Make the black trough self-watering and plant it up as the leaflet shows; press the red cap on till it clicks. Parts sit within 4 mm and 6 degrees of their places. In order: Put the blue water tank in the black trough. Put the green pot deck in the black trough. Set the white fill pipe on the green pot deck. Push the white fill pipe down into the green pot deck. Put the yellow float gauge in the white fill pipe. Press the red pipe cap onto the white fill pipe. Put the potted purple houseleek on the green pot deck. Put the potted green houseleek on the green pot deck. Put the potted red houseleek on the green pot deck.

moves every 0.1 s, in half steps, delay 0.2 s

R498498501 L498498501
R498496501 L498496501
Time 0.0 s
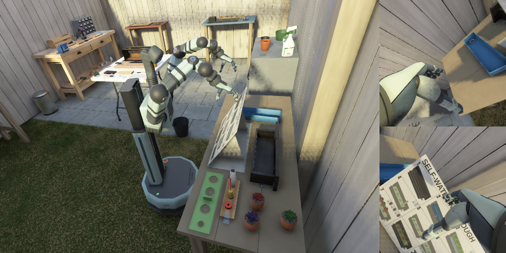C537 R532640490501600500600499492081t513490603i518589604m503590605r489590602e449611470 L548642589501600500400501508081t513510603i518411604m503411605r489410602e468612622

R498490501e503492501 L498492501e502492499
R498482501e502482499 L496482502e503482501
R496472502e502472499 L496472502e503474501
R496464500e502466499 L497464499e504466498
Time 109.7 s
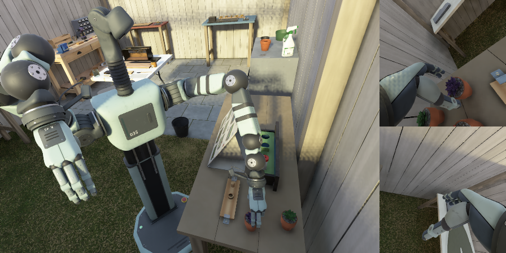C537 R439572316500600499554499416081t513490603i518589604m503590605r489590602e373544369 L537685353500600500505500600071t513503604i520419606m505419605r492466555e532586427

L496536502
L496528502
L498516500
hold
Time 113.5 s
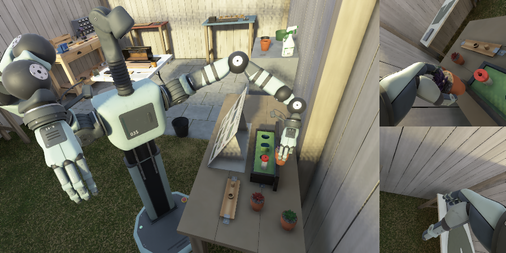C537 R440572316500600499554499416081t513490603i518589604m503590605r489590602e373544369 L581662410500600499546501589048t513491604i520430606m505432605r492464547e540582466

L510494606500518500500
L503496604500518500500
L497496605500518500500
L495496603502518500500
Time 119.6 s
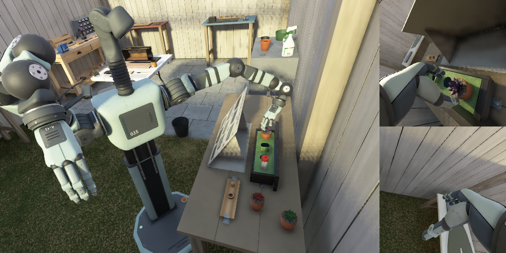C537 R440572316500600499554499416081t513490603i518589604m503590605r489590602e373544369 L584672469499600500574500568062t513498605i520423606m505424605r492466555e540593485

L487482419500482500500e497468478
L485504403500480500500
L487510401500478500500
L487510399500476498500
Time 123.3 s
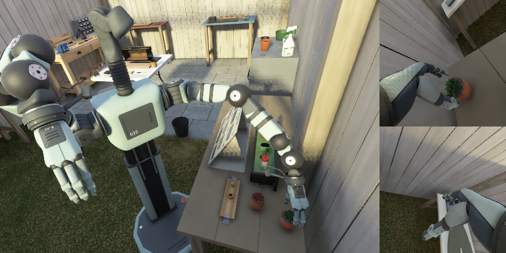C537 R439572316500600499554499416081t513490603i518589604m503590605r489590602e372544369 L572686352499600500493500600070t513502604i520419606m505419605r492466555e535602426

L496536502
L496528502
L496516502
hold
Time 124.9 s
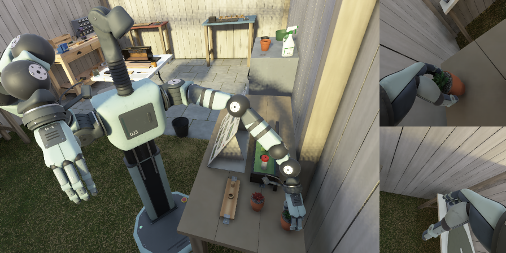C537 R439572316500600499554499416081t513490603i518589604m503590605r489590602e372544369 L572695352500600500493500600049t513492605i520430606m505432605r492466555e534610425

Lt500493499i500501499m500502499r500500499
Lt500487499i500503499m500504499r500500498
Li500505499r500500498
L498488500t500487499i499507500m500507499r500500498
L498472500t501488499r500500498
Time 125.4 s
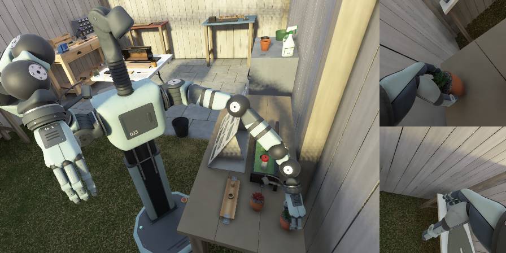C537 R439572316500600499554499416081t513490603i518589604m503590605r489590602e372544369 L572695352500600500493500600048t513492604i520430605m505432605r492466554e534610425

L498448502r500500498
L498422502r500500498
L497406510500504500500e507438523
L499398524500508500500r500500498
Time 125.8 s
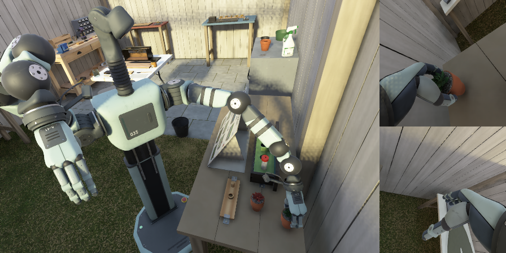C537 R440572316500600499554499416081t513490603i518589604m503590605r489590602e372544369 L572690352500600500493500600048t513491604i520430605m505432605r492466552e535605426

L500404544500516500500
L502418564500524500500r500499498
L505438582500528500500
L504458596500534500500
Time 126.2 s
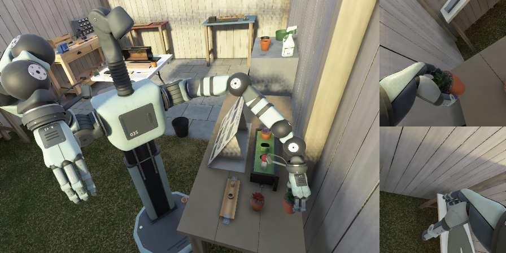C537 R439572316500600499554499416081t513490603i518589604m503590605r489590602e372544369 L572667359500600500502500600048t513491604i520430605m505432605r492466549e537586437

L505474602500536500500r500499499
L505482604500536500500
L503486604500538502500
L503486602502538502500
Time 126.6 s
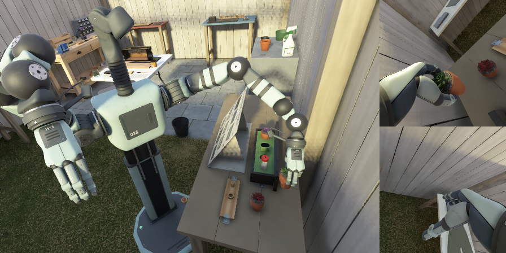C537 R439572316500600499554499416081t513490603i518589604m503590605r489590602e373544369 L574659379500600500526500596048t513491604i520430605m505432605r492464548e538580452

L505484600502536500500
L503484600500536500500
L503486602500536500500
L503486604500536500500
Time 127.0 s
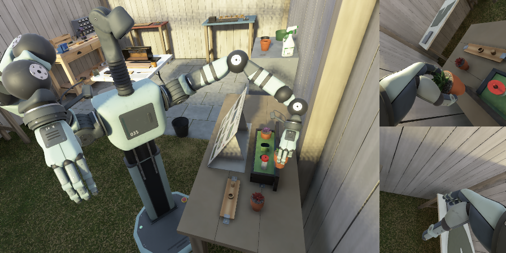C537 R440572316500600499554499416081t513490603i518589604m503590605r489590602e373544369 L575657399500600500550500587048t513491604i520430605m505432605r492464547e539578460

L503484602502536500500
L503484600502536500500
L503490602502538500500
L505500602500538500500
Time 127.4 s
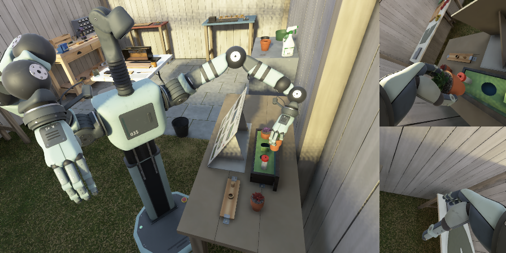C537 R440572316500600499554499416081t513490603i518589604m503590605r489590602e373544369 L576655422500600500571500570048t513491604i520430605m505432605r492464547e538577467

L504520594500534500500
L503548582502528500500
L500568561502522500500
L499578536500514500500
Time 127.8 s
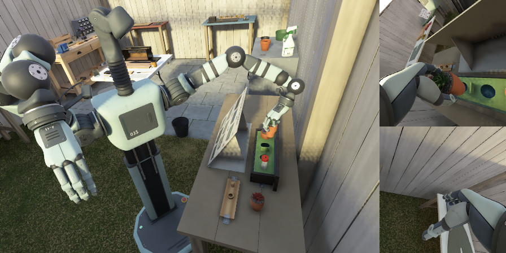C537 R439572316500600499554499416081t513490603i518589604m503590605r489590602e373544369 L578656444500600499588500547048t513491604i520430605m505432605r492464547e538579472

L498570516
L497552506
L496528501
L494510501
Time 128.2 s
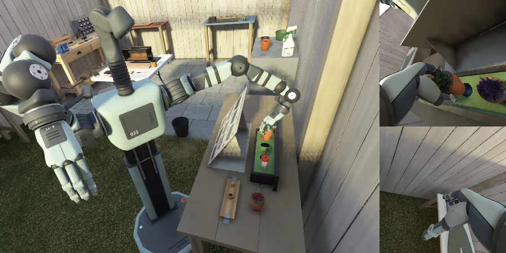C537 R440572316500600499554499416081t513490603i518589604m503590605r489590602e373544369 L579672453500600500593500537048t513491604i520430605m505432605r492464547e542589471

hold
L496496501
hold
hold
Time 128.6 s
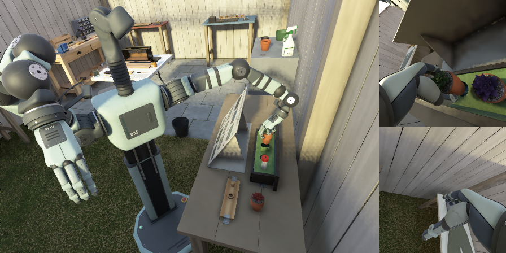C537 R439572316500600499554499416081t513490603i518589604m503590605r489590602e373544369 L578676453500600500593500537048t513491604i520430605m505432605r492464547e543592470

hold
hold
hold
L494496499
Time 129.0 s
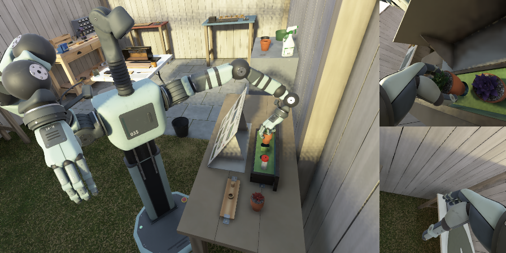C537 R440572316500600499554499416081t513490603i518589604m503590605r489590602e373544369 L579676453500600500593500538048t513491604i520430605m505432605r492464547e543592470

hold
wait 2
L494502501
L494510499502500502500
L494512497
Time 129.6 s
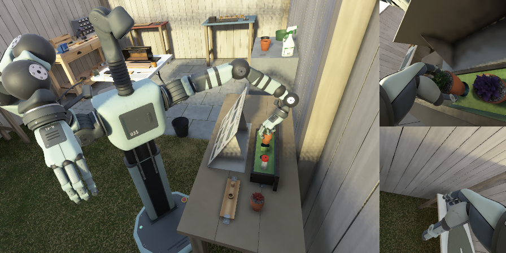C537 R440572316500600499554499416081t513490603i518589604m503590605r489590602e373544369 L578676453500600500593500538048t513491604i520430605m505432605r492464547e543592470

L494510497
L496512499t499487499
L496514501
L496520502
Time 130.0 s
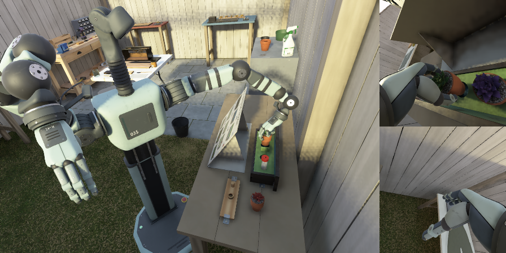C537 R440572316500600499554499416081t513490603i518589604m503590605r489590602e373544369 L578679452499600501593500538048t513491604i520430605m505432605r492464547e543594469

L498524500
L498528500
L496528501
L496520501
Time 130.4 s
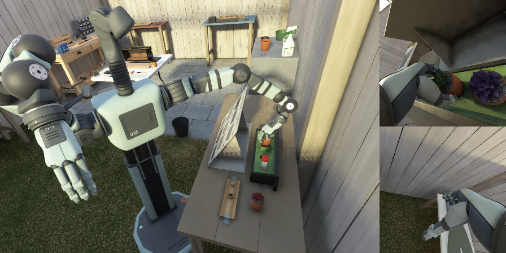C537 R440572316500600499554499416081t513490603i518589604m503590605r489590602e373544369 L578684452499600501593501538047t512491604i520430605m505432605r492464547e544599469

L496510501t502487499
L496504501
L496502502
L496500502
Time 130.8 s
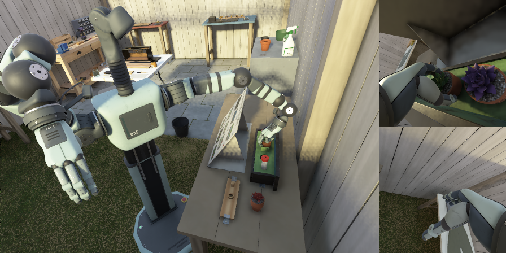C537 R440572316500600499554499416081t513490603i518589604m503590605r489590602e373544369 L578689452499600501593500538048t512491604i520430605m505432605r492464547e544602468

L496498501
hold
hold
Lt500494500i500503500m500503500
Lt499500500i500501500m500500501
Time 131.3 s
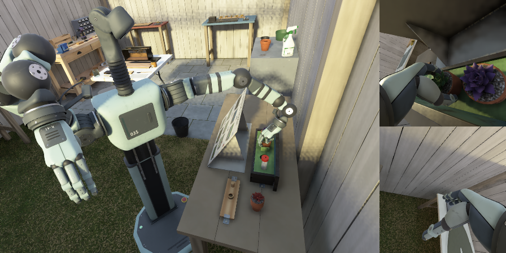C537 R440572316500600499554499416081t513490603i518589604m503590605r489590602e373544369 L578689452499600501593500538048t513491604i520430605m505432605r492464547e544602468

Lt500501500i500499500m500499500
hold
Lt500501500i500499500m500499499
Li500498500m500499500
Lt500505500i500495500m500495500
Lt500505500i500494500m500493500r500501504
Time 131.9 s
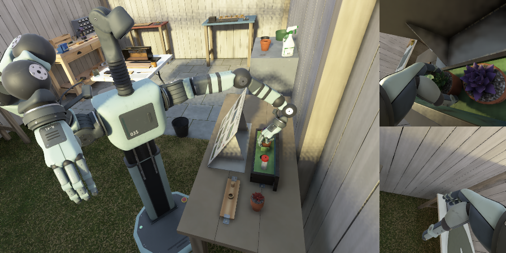C537 R440572316500600499554499416081t513490603i518589604m503590605r489590602e373544369 L578689452499600501593500538052t513494604i520428605m505431605r492464547e544602468

Li500497500
Lt500501500i500499500r500501505
Lr500501504
Lr500501504
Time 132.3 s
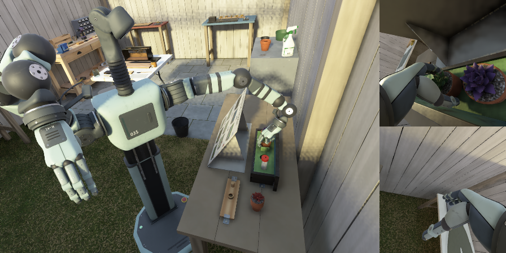C537 R440572316500600499554499416081t513490603i518589604m503590605r489590602e373544369 L578689452499600501593500538062t513498605i520424605m505424605r492465551e544602468

L496488501
L496474501
L496458501
L496448501
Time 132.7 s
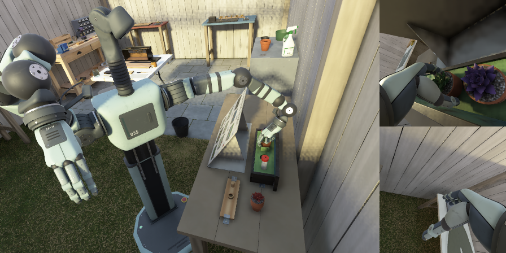C537 R440572316500600499554499416081t513490603i518589604m503590605r489590602e373544369 L578687452499600501593500538062t513498605i520424605m505424605r492466555e544600469

L496442501
L496440501
L493438493e488450500
L489430479500498500500e486446500
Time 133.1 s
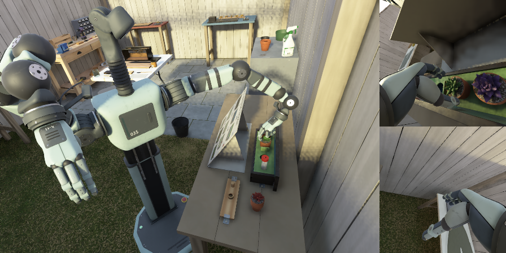C537 R439572316500600499554499416081t513490603i518589604m503590605r489590602e373544369 L578677452500600501593500538062t513498605i520424605m505424605r492466555e543594469

L480440454500492500500e485452492
L466470428500486500500
L460490408500484500500
L459498404500484500500
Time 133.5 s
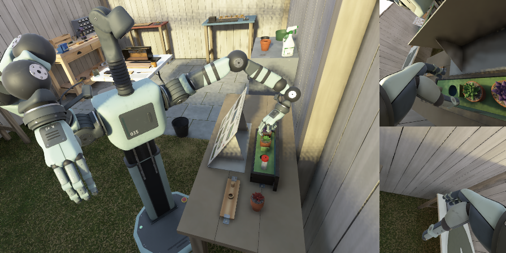C537 R439572316500600499554499416081t513490603i518589604m503590605r489590602e373544369 L575665445499600500591500541062t513498605i520424605m505424605r492466555e540582469

L462500408500484500500
L462498408500484500500
L460496408500484498500
L460496408498484498500
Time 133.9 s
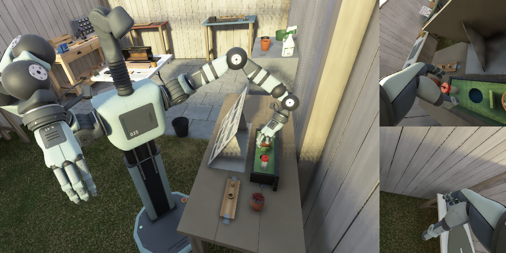C537 R440572316500600499554499416081t513490603i518589604m503590605r489590602e373544369 L567664424499600501585500552062t513498605i520424605m505424605r492466555e538577463

L460496406498484500500
L460496408500482500500
L460496406500482500500
L460498406498484498500
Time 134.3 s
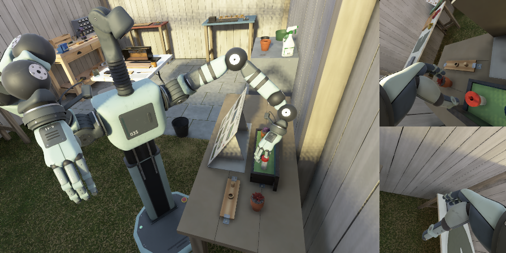C537 R439572316500600499554499416081t513490603i518589604m503590605r489590602e373544369 L559664403499600501578500563062t513498605i520424605m505424605r492466555e537575456

L460504408498484498500
L460516412500484500500
L469534429500488500500
L480554452498492498500
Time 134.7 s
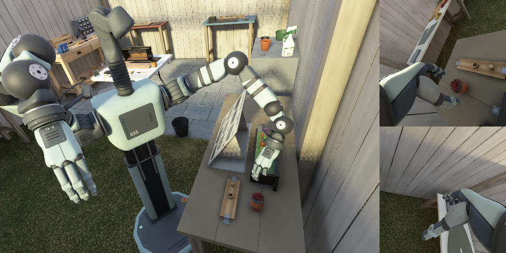C537 R439572316500600499554499416081t513490603i518589604m503590605r489590602e373544369 L549665380500600501568500573062t513498605i520424605m505424605r492466555e535577443

L489558475
L495544493498498500500
L496528502
hold
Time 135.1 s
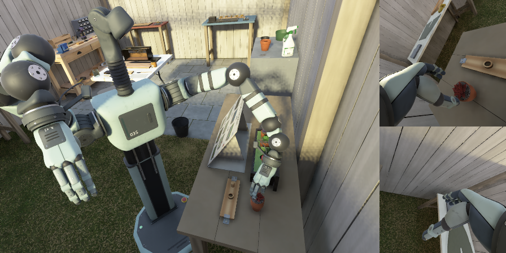C537 R439572316500600499554499416081t513490603i518589604m503590605r489590602e373544369 L547676373500600501566500576062t513498605i520424605m505424605r492466555e536583437

hold
hold
hold
hold
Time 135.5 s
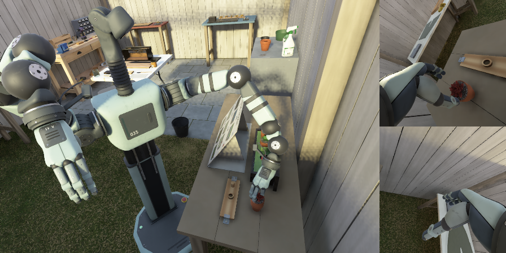C537 R439572316500600499554499416081t513490603i518589604m503590605r489590602e373544369 L547678373500600500565500576062t513498605i520424605m505424605r492466555e536586436

hold
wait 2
L498500502
hold
hold
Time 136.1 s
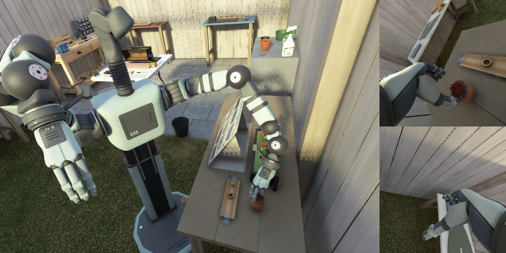C537 R439572316500600499554499416081t513490603i518589604m503590605r489590602e373544369 L547678373500600500565500576062t513498605i520424605m505424605r492466555e536586436

L498498502
hold
L498500502t500502500i500498500m500498500
L500512500t500504500i500495500m500495500
L502524500t500504500i500496500
L502536500
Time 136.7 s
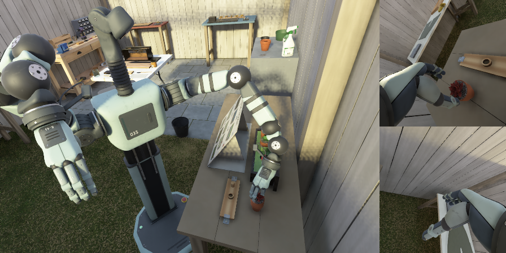C537 R439572316500600499554499416081t513490603i518589604m503590605r489590602e373544369 L547679373500600500565500576064t513499605i520422605m505423605r492466555e536586437

L500542500
L498544502
L498542502
L498534502
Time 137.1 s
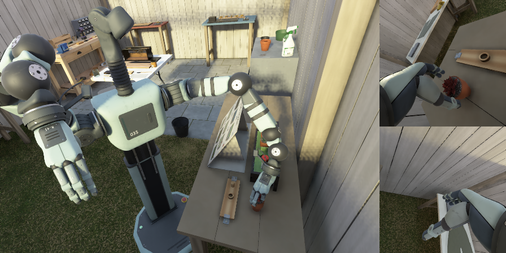C537 R439572316500600499554499416081t513490603i518589604m503590605r489590602e373544369 L548689373500600500565500576071t513503604i520419606m505419605r492466555e537594434

L496526502
L496514502
L498504500
hold
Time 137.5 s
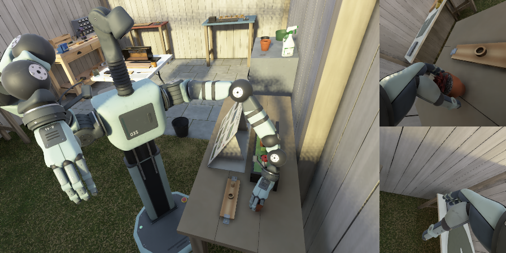C537 R439572316500600499554499416081t513490603i518589604m503590605r489590602e373544369 L548695373500600500565500576071t513503605i520419606m505419605r492466555e538599432

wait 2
Lt500497500i500503500m500504500
Lt500493500i500506500m500507500
Lt500490500i500509500m500510500
Lt500489500i500510500m500511500
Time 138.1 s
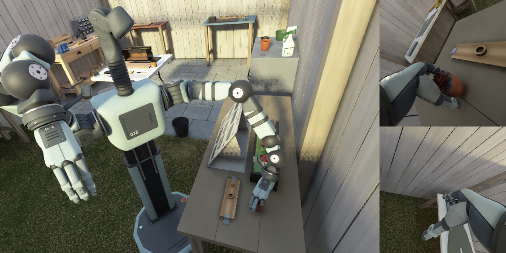C537 R439572316500600499554499416081t513490603i518589604m503590605r489590602e373544369 L548695373500600500565500576070t513502605i520420606m505420605r492466555e538599432

Lt500489500i500511500m500511500
Lt500498500i499500500m500501500
Lt500494500i499500500m500500499r500500499
Lt501489499i499502500m500502499r500500498
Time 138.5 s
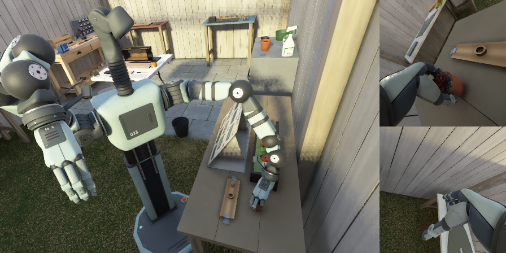C537 R439572316500600499554499416081t513490603i518589604m503590605r489590602e373544369 L548695373500600500565500576049t513492605i520431606m505432605r492466555e538599432

L498490502
L498472500t500489499i500506499m500506499r500500498
L498448500i500508499m500507499r500500498
L496426501r500500498
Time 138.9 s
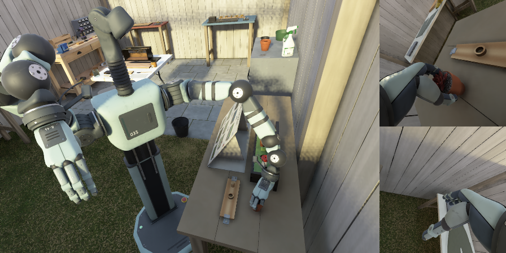C537 R439572316500600499554499416081t513490603i518589604m503590605r489590602e373544369 L548695373500600500565500576048t513490605i519429606m505430605r492466554e538598432

L496410501t500489499r500500498e495442521
L496400501e491438527
L499396506i500506500r500500498
L504396514502502500500
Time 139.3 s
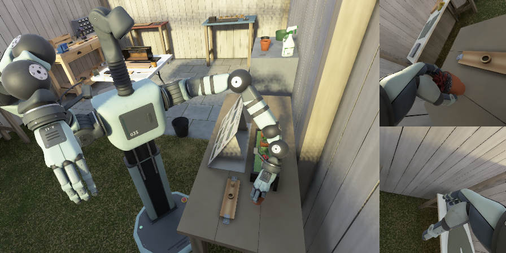C537 R439572316500600499554499416081t513490603i518589604m503590605r489590602e372544369 L548677373500600500565500576048t513491605i520430605m505431605r492466551e536584438

L510408529500506500500r500499498
L519428556500510500500
L528450579500514500500
L534472592500518500500r500499499
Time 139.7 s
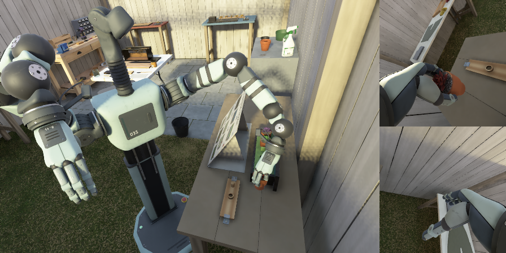C537 R439572316500600499554499416081t513490603i518589604m503590605r489590602e373544369 L549657377500600500567500574048t513491605i520430605m505431605r492466549e533572447

L537488598500520500500
L537496596502518500500
L534496594502518500500
L534494594500518500500
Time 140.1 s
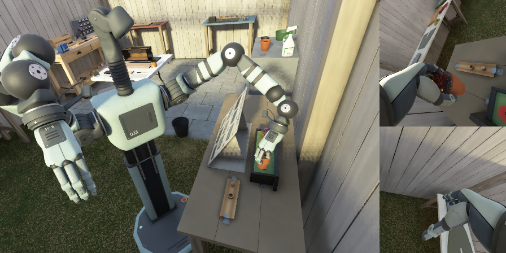C537 R439572316500600499554499416081t513490603i518589604m503590605r489590602e373544369 L557652398500600500577500564048t513491605i520430605m505431605r492465548e534569457

L535500596500520500500
L534508594502518500500
L529530583502516500500
L520560562500512500500
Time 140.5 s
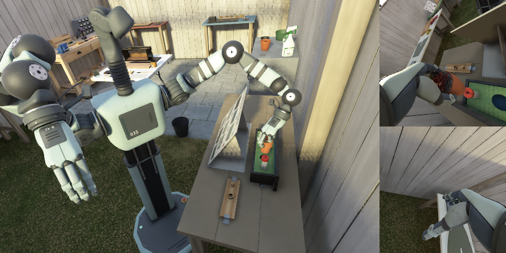C537 R440572316500600499554499416081t513490603i518589604m503590605r489590602e373544369 L565652416500600500584500554048t513491605i520430605m505431605r492465548e535570462

L511578539500508500500
L504580518
L499568504
L496548501
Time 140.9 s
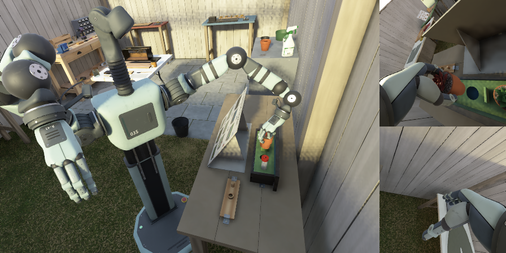C537 R440572316500600499554499416081t513490603i518589604m503590605r489590602e373544369 L571666431500600500589500546048t513491605i520430605m505431605r492465548e540581463

L494526501
L496508501
Lt502488499i499506500r500499499
hold
